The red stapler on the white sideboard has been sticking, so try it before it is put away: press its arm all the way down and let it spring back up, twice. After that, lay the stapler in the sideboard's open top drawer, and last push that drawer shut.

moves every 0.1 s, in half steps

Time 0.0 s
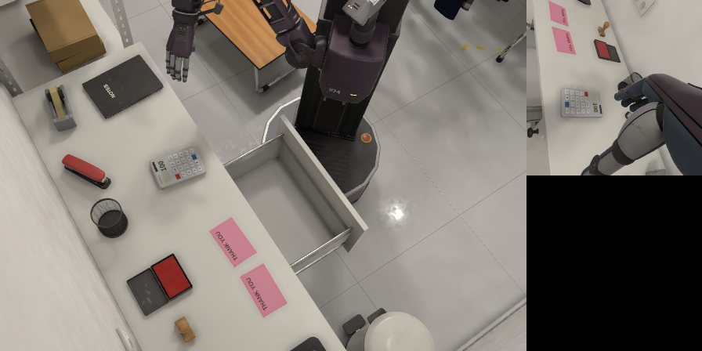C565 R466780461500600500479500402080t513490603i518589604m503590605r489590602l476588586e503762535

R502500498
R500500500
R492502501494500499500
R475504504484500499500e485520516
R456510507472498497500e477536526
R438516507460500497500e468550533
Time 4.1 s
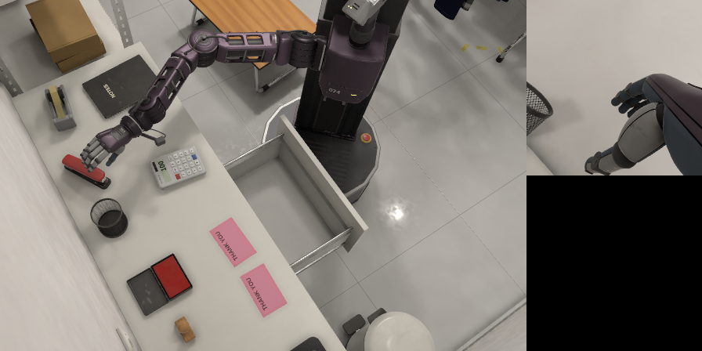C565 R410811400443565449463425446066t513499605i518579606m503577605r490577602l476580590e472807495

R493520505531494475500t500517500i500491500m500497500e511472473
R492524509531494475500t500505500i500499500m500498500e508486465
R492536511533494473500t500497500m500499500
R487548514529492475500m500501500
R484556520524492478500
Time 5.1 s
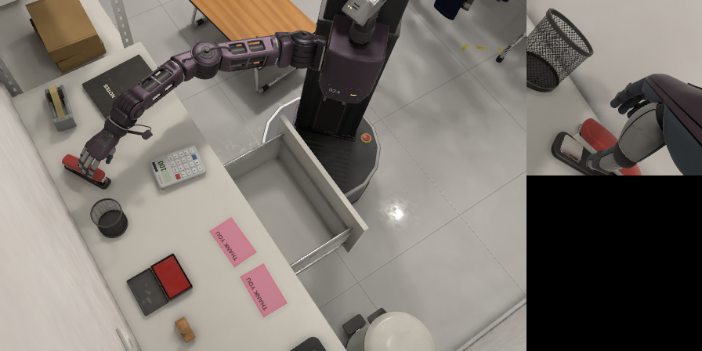C565 R404829406468591473451460423061t513503605i518576606m503576605r490577602l477579590e475806484

hold
R500504502497494504500t500498500i500502500m500501500r500501500
R495508503493490507500
R489518506490486512500t500499500m500501500
R487524504489484514500t500503500i500497500m500498500r500498500l500498501
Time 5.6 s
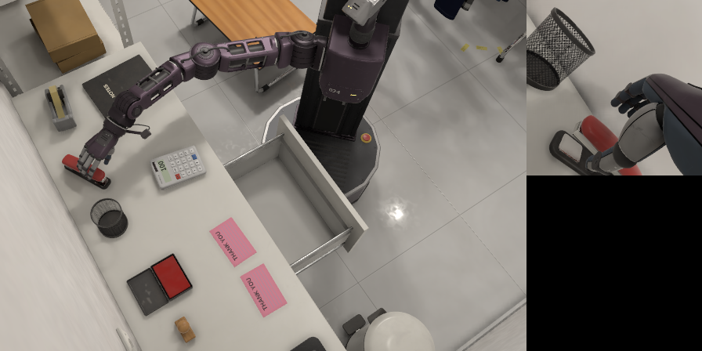C565 R402831406465587466459453422064t512501605i518578606m503577605r490578602l477579590e474808485

R488530500492488511500i500499500m500499500
R493532493i500498500m500498500
R499522492t500502500r500499500
Rt500507500i500497500m500497500
Rt500501500i500501500m500499500
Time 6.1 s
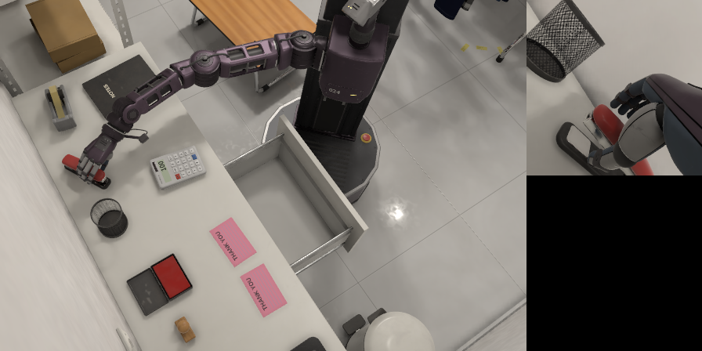C565 R400837405464585463464450421055t513507605i518574606m503574605r490576602l477577591e475814482

Rt500505500i500498500m500498500r500495500l500495501
Rt500507500i500492500m500490500r500490500l500490501
Rt500510500i500490500m500488500r500488500l500488500
Rt500510500i500490500m500488500r500488500l500490499
Rt500510500i500488500m500488500r500488500l500491499
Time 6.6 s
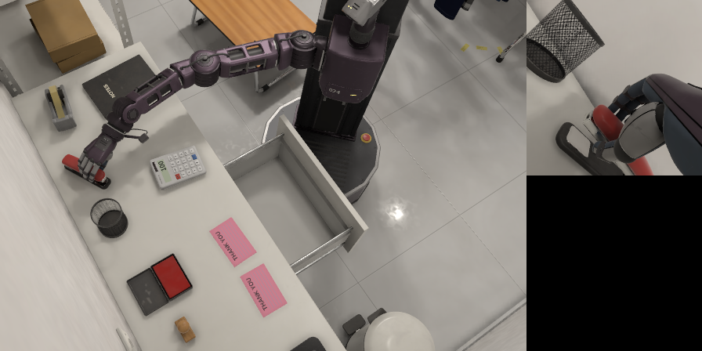C565 R400837405464585463464450421036t513516605i518566606m503563606r490563602l477564592e475814482

Rt500503500i500494500m500499500r500495500l500496500
Rt500501499i500499499m500499499
Rt501505498i500499498m500499498
R506500501t501508498i500497499r500498499
R517498493i500496499
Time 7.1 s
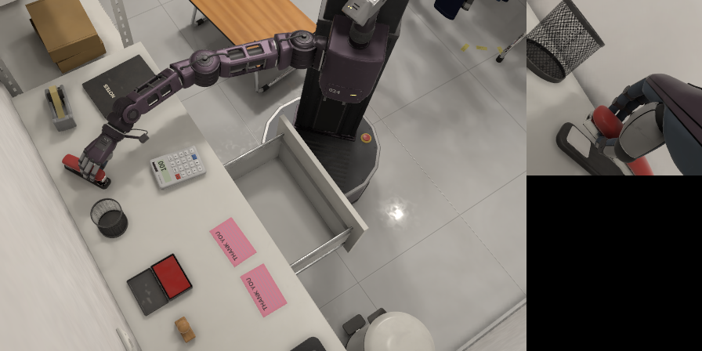C565 R401836405464585463464450421028t513521604i518561605m503562605r489559602l477560592e475813483

R533498486t500508498i500493499m500494499l500497500
R551498476
R560498472t502509498
R556498471e499478518
R544498479t502508499i500497500m500497500r500498500
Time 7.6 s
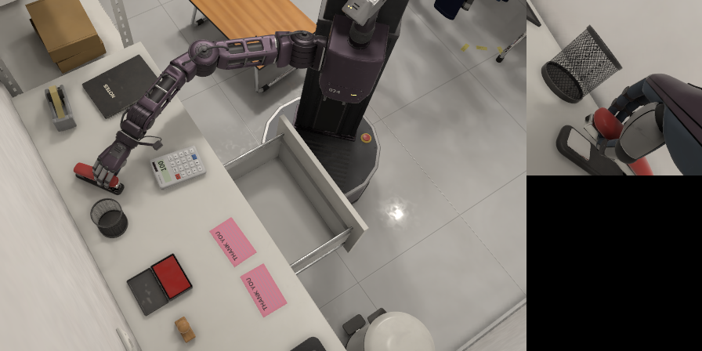C565 R411836400463585463464450421027t511520604i518559605m503561605r489559602l477557592e473810489

R528498489t501503500i500499500m500499500r500499500
Rt501499500i500501500m500501500r500501500l500502500
Rt501497500i500503500m500503500r500503500l500504500
Rt501495500i500505500m500505500r500505500l500506500
R502498500t502485500i500513500m500512500r500512500l500515500
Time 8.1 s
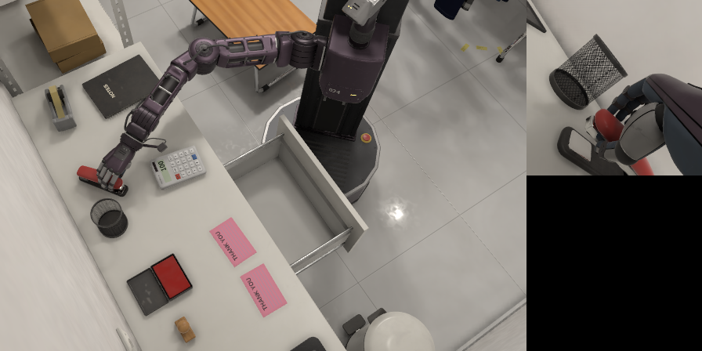C565 R414836398464585463464450421035t511516604i518563605m503565606r489563603l477562592e473808490

Rt502487500i500511500r500512500
R502498500t501491500
Ri500503500m500502500
hold
hold
R504494503503504496500
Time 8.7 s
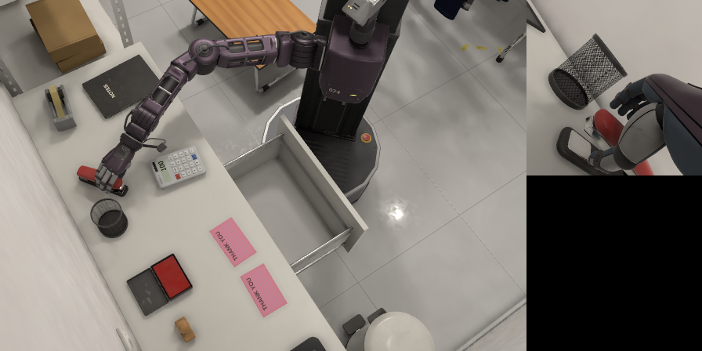C565 R414836398464585463464450421056t512505604i518573605m503574606r489574603l477573592e473808489

R506486503506508491500
R505480505508512487500
R505478505509514485500
R505476507509514483500
R505474505511516484500t501502500i500499500r500498500
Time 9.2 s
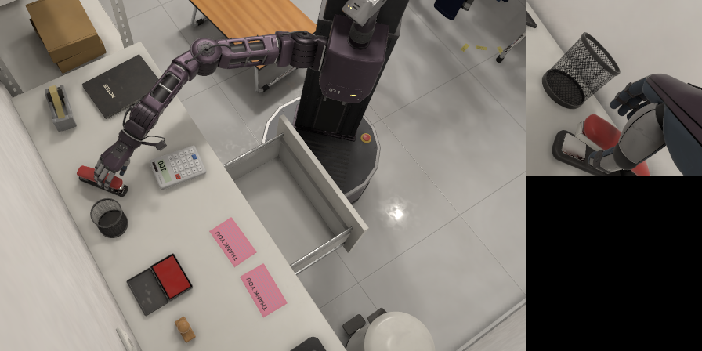C565 R414832400471592473450461423056t512505604i518573605m503574606r489574602l477573592e475805486

R507476505511516484500t501507500i500497500m500498499
R511478504511516484500t500502500i500499500m500500499
R518480503512518480500i500499500m500498500
R522480502514520480500
R524480500514520478500
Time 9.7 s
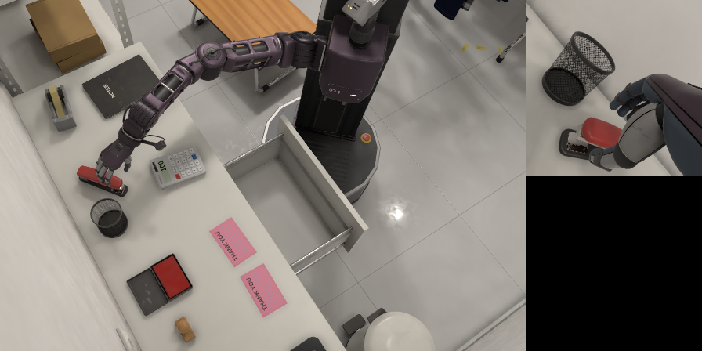C565 R418827400483598486433479429051t512508604i518572605m503572605r489572603l477573592e478800479

R524482500514518480500
R520486501511514484500
R516490501508510489500
R510494502503506494500
hold
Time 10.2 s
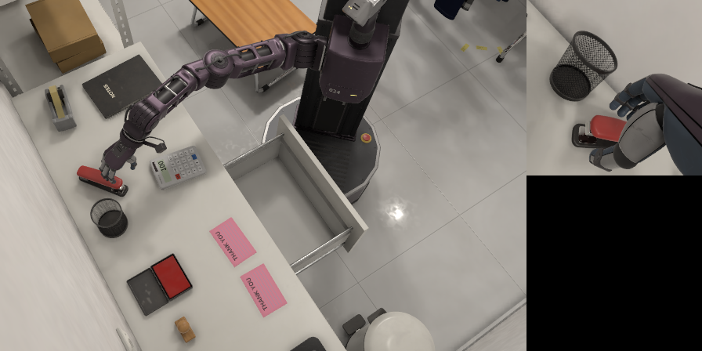C565 R422825401493600494425491435051t512507604i518572605m503571605r489572603l477573592e483797470

hold
R502498502
hold
R501502504500496500500
R501510508500492500500
R500524512500486500500
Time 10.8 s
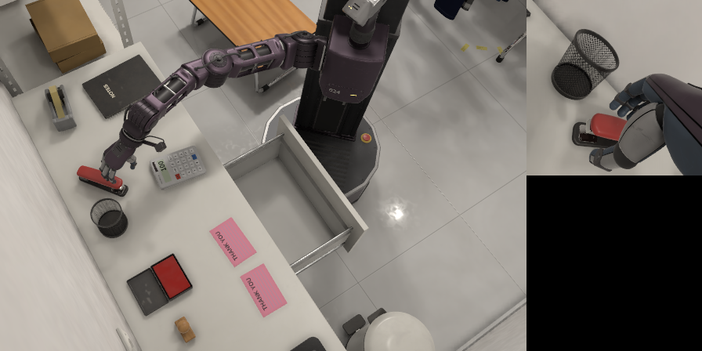C565 R421826401494600494427491432051t512507604i518572605m503571605r489572603l477573592e483797471

R502538514500484500500
R502548511500488500500
R501554506500494500500
R502552502e492518513
R499556504m500501501e492516509
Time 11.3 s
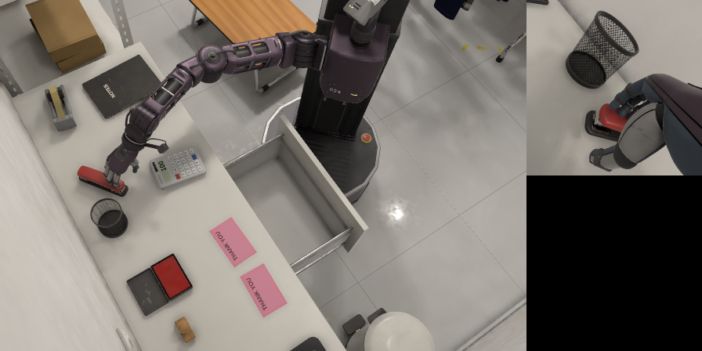C565 R422836402493599492433489427051t512507604i518572605m504571604r489572602l477573592e478802477

hold
R497522506
R495502503m500500502
R495476503r500499500
R499462504
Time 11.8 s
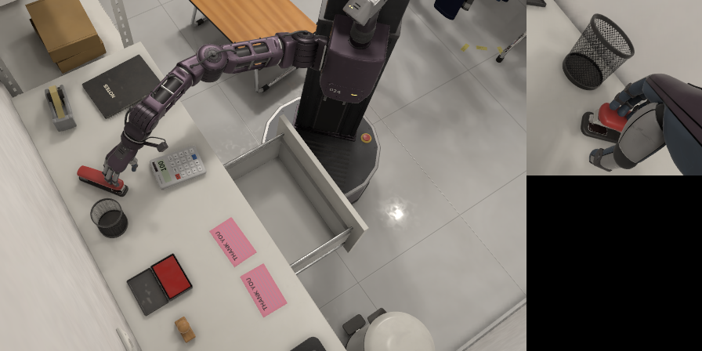C565 R421833403493599493433489427051t512507604i518572605m504571604r489572602l477573592e479801478

R502464502m499501503
R504482501
R504504501m499500500
R504530501m500499499
R502550502
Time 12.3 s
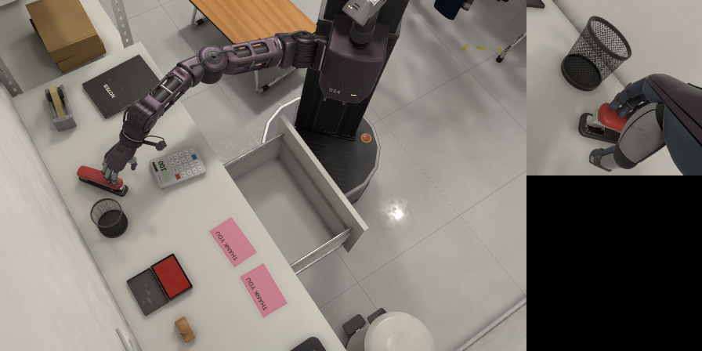C565 R421833403494600493433491427051t512507604i518572605m503571605r489572602l477573592e479800476

R504556503
R502554502
R497536504
R497516504m500499502
R496492501r500500501
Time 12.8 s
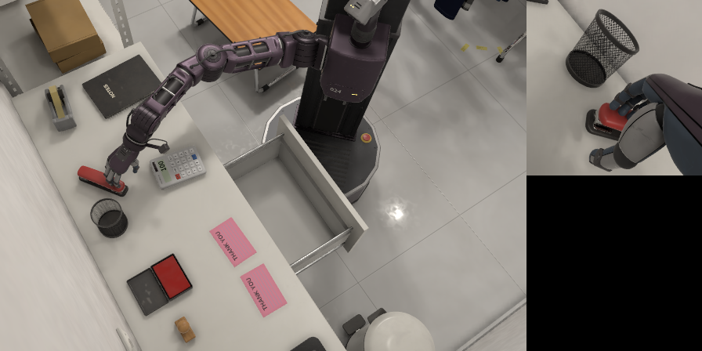C565 R422836403492599492433488427052t512507604i518572605m504572603r490572602l477573592e478803478

R498466502r500500501
R495458503500498498500t500493500i500507500m499508503r500508501l500504499
R491468505495494503500m499510503r500507500
R483480507488490510500m500507501l500504499
R478492510485488514500m500502499l500503499e486506532
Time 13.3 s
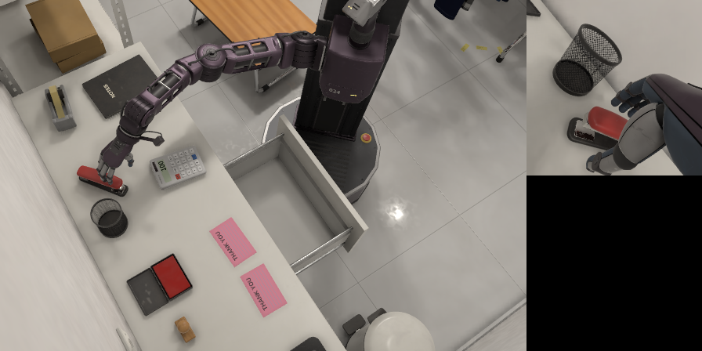C565 R418829403489599487437483424065t512501604i518578605m503580607r489579602l477578591e478801478

R476500510483486515500m500499499l500503499e484512534
R474506508481484517500m500499499
R472508507481484517500
R472508507481484517500
R474508508483486515500
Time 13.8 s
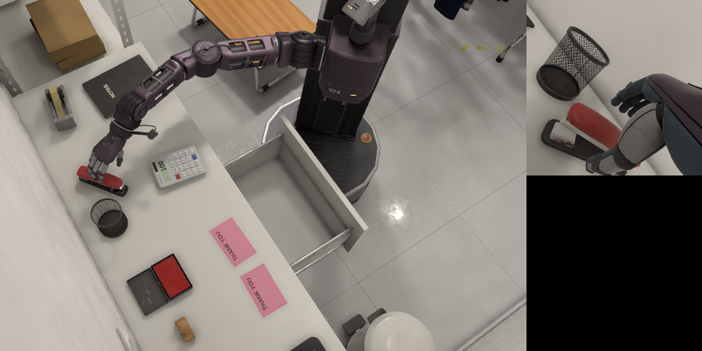C565 R410831404479593470451463421065t512500604i518579605m503579605r489579602l477580590e475805485

R474508508483486515500
R476506508483488515500
R481506507486490512500
R489502506490492508500
hold
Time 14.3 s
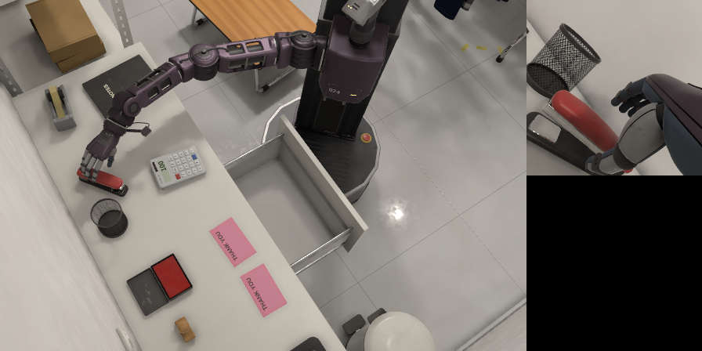C565 R405832405473587458462450422065t512500604i518579605m503579605r489579602l477580590e474811486

hold
hold
R503510494
R500522488500498500500t500502500r500497500l500497501
R498528486t500508501i500496501m500498500
R500526488t500502500i500497500m500497500
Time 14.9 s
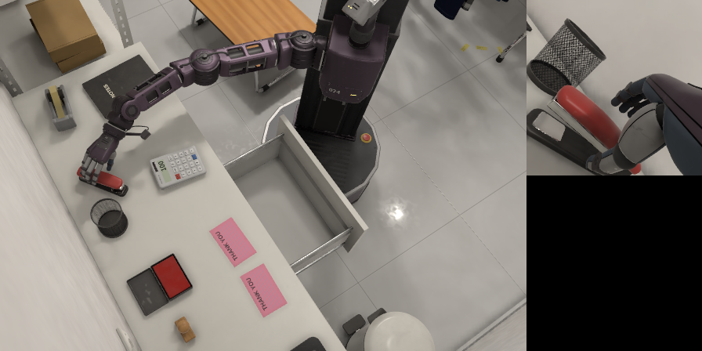C565 R404836403474586457463450422063t512502604i518578605m503578605r489577602l477578591e475814482

R503514494t500509500i500495500
R502504498t500498500i500500499
Ri500501500l500499500
Rt500504500i500495500m500494500r500494500l500494501
Rt500510500i500487500m500488500r500488500l500485501
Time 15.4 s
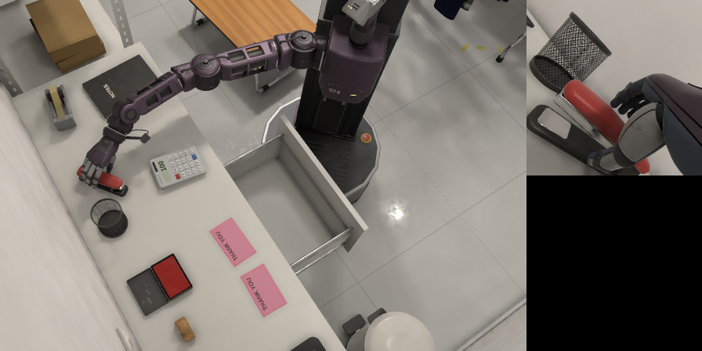C565 R404838402474586457463450422057t512505605i518575605m503575605r489575602l477575591e476815480

Ri500488500m500488500r500488500l500486501
Rt500510500i500488500m500488500r500488500l500488500
Rt500510500i500488500m500488500r500488500l500490500
Rt500510500i500494500m500498500r500488500l500496500
Rt500503499i500499499m500499499r500499500l500497500
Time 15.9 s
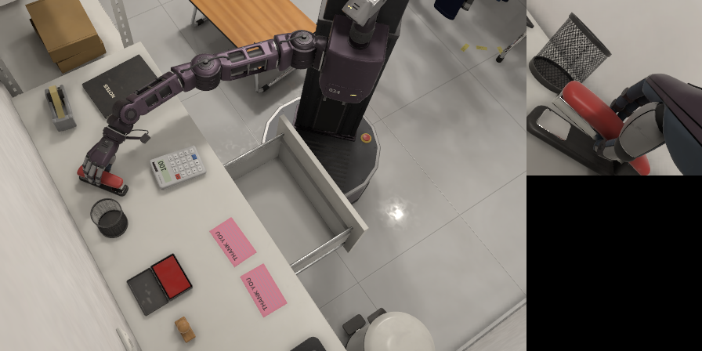C565 R404838402473586457463450422029t512518605i518559606m503560606r489560603l477557592e476815480

Rt501510497i499496498m500498498r500497499
Rt502518494i499491497m500494498r501495498
Rt502523493i499487497m501493498r501495499
R504496503500500500500
R508482501t502522493i500487497m500492498l500499500
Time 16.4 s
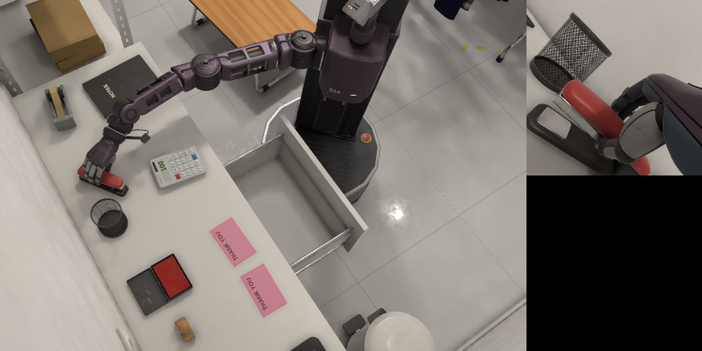C565 R404838402473587457463450421026t513520604i517558605m503560605r489559602l476556592e476815480

R514464502t502523493i500486496m500492498l500498500
R526440501r500496499
R536428502r500496499
R538436501
R532454502e497472528
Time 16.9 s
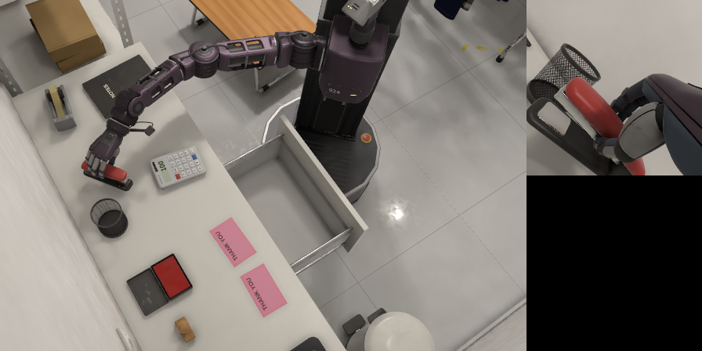C565 R410825402473587458463450421025t514519604i518557605m503558605r489557602l476554592e474808488

R518476501e500484514
R510488502t500524492i499488497
hold
hold
hold
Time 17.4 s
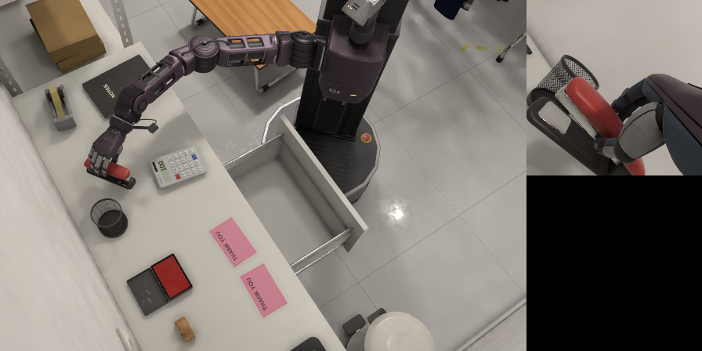C565 R412823402474587457463450421025t514520604i517557605m503558605r489557602l476554592e474806490

hold
Rt499524492i500487496
hold
hold
R524492500502494500500
R545490498502490500500
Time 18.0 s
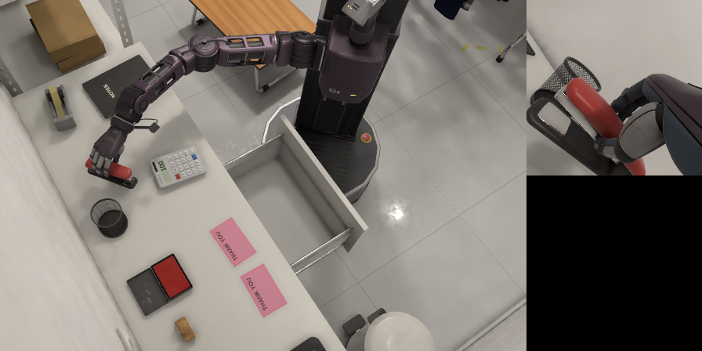C565 R413823402474587458464451421025t514520604i518557605m503558605r489557602l476554592e473806490

R576486495502482500500
R598486495502478500500t498524492
R617486492504472501500
R621488491504472501500
R623490491506470501500
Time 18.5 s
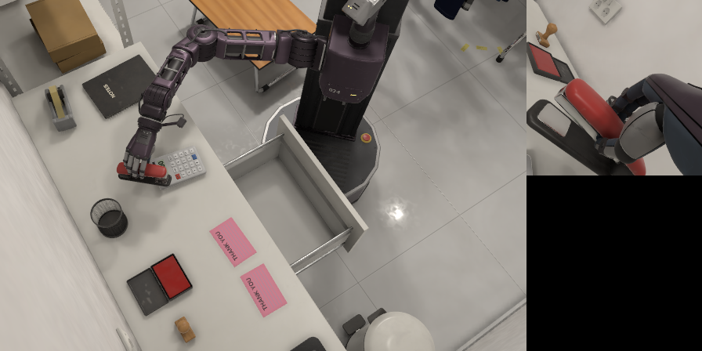C565 R439820400482588455482453414025t513520604i518557605m503559605r489558602l476554592e472807500

R626492490506470501500e499498516
R626494490504470501500e500494510
R626496490504470499500
R623498491504470499500
R624496489504470499500
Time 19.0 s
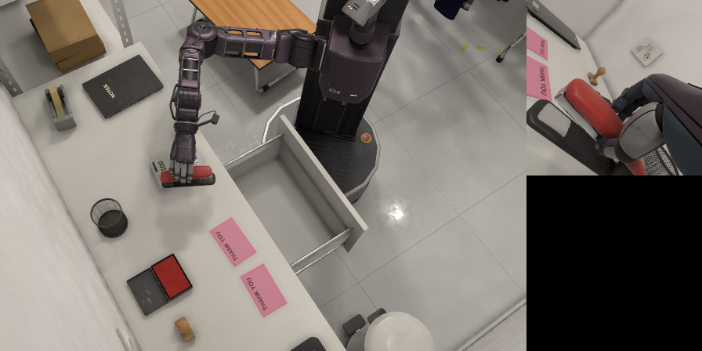C565 R467819398492589456503456410025t512520604i518557605m503559605r489558602l476554592e472807503

R624498489506470501500
R624498489506470501500
R624498489504472501500e507476473
R624496489504472499500
R624496489504472499500
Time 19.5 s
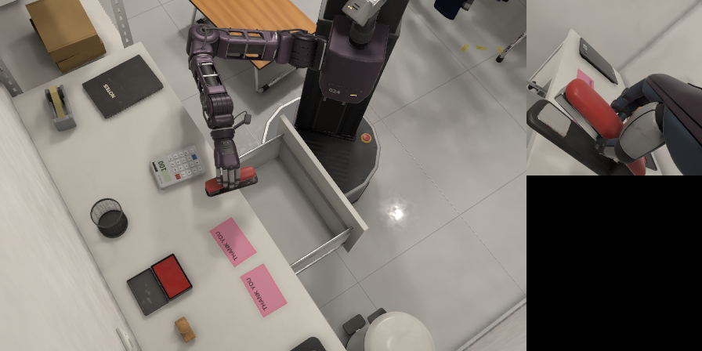C565 R500819395503591459527460412025t512520604i518557605m503559605r489558602l476554592e473802497

R624498489504470499500
R622498489504470501500
R622498489504470501500e522468447
R622502489504470501500e526466444
R620510489504470501500
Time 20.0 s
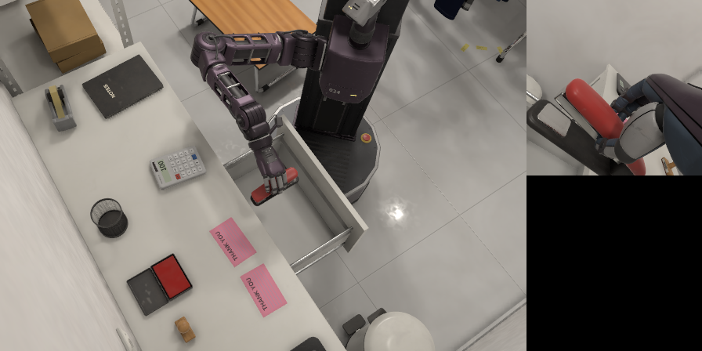C565 R531820393512593465548463421025t512520604i518557605m503559605r489558602l476554592e478795484

R609532491506466501500
R597556493506464501500
R560586494504466501500
R527608497504470501500
R504618501502480498500e496562479
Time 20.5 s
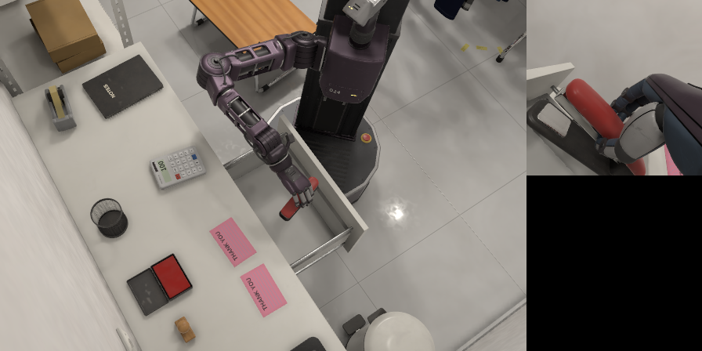C565 R547836391520594473568467434025t512520604i518557605m503559605r489558602l476554592e482801471

R500620502e496552487
R500618502500498500500e498546489
R502620502e503548484
R502618502
R502618502
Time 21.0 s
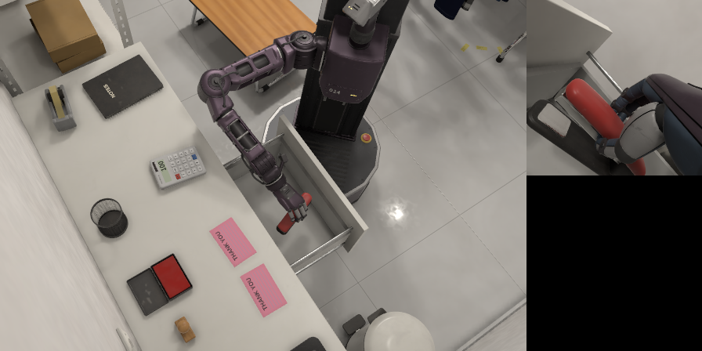C565 R547870391522594474570467437025t512520604i518557605m503559605r489558602l476554592e482814467

R500614502
R500608502
R500584502
R502558502
R502536502
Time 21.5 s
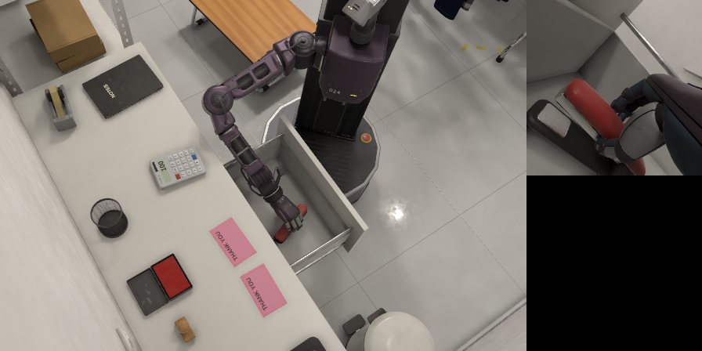C565 R547892392522594474570467437025t512520604i518557605m503559605r489558602l476554592e485828464

R502524502
R500512500t500523493i499488497r501495498
hold
hold
Rr500497499
hold
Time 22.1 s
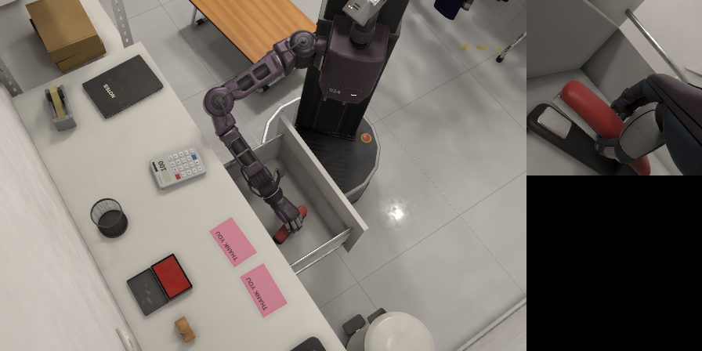C565 R547894392522594473570466437025t512520604i517557605m503558605r490558601l476554592e485831464

R502498500500500500500
R502498500
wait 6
Rt500517496i500491498m500496499r500499500
Rt500505499i500497499m500499499
Rt500499500i500501500m500501500r500501500l500501500
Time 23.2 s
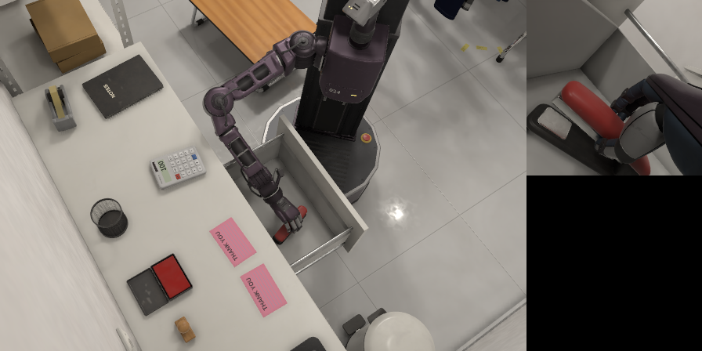C565 R547894392522594473570466437026t512519604i518557606m503559605r489559601l476554592e485831464

Rt500497500i500504500m500503500r500503500l500504500
Rt500495500i500507500m500505500r500506500l500507500
Rt500484499i500518499m500517500r500516501l500521499
Rt500482499i500516500m500515500l500520499
Rt500487499i500511500
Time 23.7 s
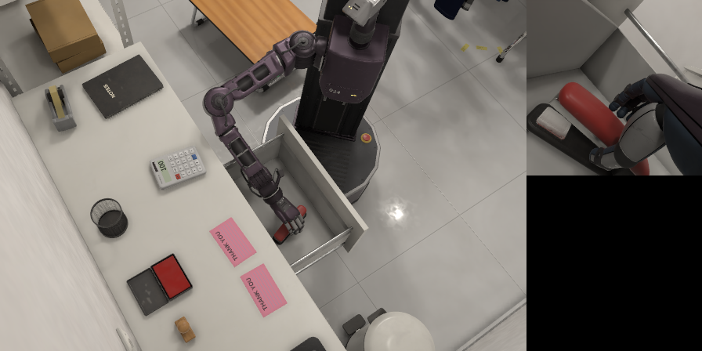C565 R547894391522594473570466437055t513505604i518573605m503573605r489572602l476573592e485831464

Rt500497500i500503500m500503500l501505499
Rt500502501
R502496500
R502484502502500502500t500502500
R502464502r500501500
